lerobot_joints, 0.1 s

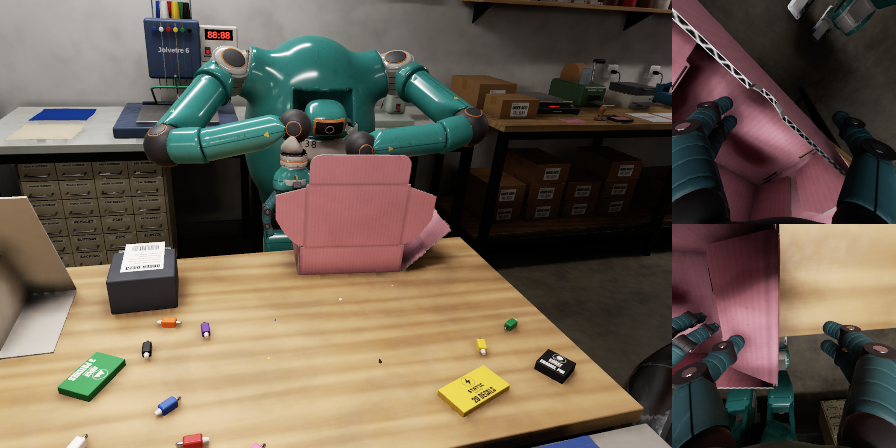R joints 59 44 -50 118 65 -105 166, 388 -131 71, 9 -3 -100, -3 -100 2, 87, tips 0 -54 145, 12 50 147, -12 50 147. L joints 76 35 -76 107 74 -86 36, 364 35 20, -1 2 -100, -62 78 2, 110, tips 0 64 146, 12 -63 147, -12 -62 147. Torso joints 485. Base. Camera 1390 -321 564, -87 26 -43, 26 96 5
{"right_j1.pos": 58.9, "right_j2.pos": 44.0, "right_j3.pos": -49.9, "right_j4.pos": 117.9, "right_j5.pos": 65.2, "right_j6.pos": -104.8, "right_j7.pos": 166.3, "right_grip.pos": 69, "right_thumb_x.pos": 0.0, "right_thumb_y.pos": -53.6, "right_thumb_z.pos": 145.1, "right_index_x.pos": 11.5, "right_index_y.pos": 50.3, "right_index_z.pos": 146.6, "right_middle_x.pos": -11.5, "right_middle_y.pos": 50.1, "right_middle_z.pos": 146.5, "left_j1.pos": 76.0, "left_j2.pos": 34.6, "left_j3.pos": -76.1, "left_j4.pos": 107.1, "left_j5.pos": 73.6, "left_j6.pos": -86.4, "left_j7.pos": 36.1, "left_grip.pos": 87, "left_thumb_x.pos": 0.0, "left_thumb_y.pos": 64.3, "left_thumb_z.pos": 145.5, "left_index_x.pos": 11.5, "left_index_y.pos": -63.4, "left_index_z.pos": 146.6, "left_middle_x.pos": -11.5, "left_middle_y.pos": -62.1, "left_middle_z.pos": 146.5, "t1.pos": 484.7, "forward.pos": 0.0, "left.pos": 0.0, "turn_left.pos": 0.0}

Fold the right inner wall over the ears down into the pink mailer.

{"right_j1.pos": 58.8, "right_j2.pos": 43.3, "right_j3.pos": -50.1, "right_j4.pos": 115.8, "right_j5.pos": 66.0, "right_j6.pos": -104.7, "right_j7.pos": 165.6, "right_grip.pos": 42, "right_thumb_x.pos": 0.0, "right_thumb_y.pos": -28.6, "right_thumb_z.pos": 144.1, "right_index_x.pos": 11.5, "right_index_y.pos": 35.3, "right_index_z.pos": 146.6, "right_middle_x.pos": -11.5, "right_middle_y.pos": 34.1, "right_middle_z.pos": 146.5, "left_j1.pos": 76.3, "left_j2.pos": 33.5, "left_j3.pos": -76.9, "left_j4.pos": 105.1, "left_j5.pos": 74.6, "left_j6.pos": -87.5, "left_j7.pos": 35.6, "left_grip.pos": 85, "left_thumb_x.pos": 0.0, "left_thumb_y.pos": 64.2, "left_thumb_z.pos": 145.1, "left_index_x.pos": 11.5, "left_index_y.pos": -57.4, "left_index_z.pos": 148.1, "left_middle_x.pos": -11.5, "left_middle_y.pos": -62.2, "left_middle_z.pos": 147.5, "t1.pos": 484.0, "forward.pos": 0.0, "left.pos": 0.1, "turn_left.pos": 0.0}
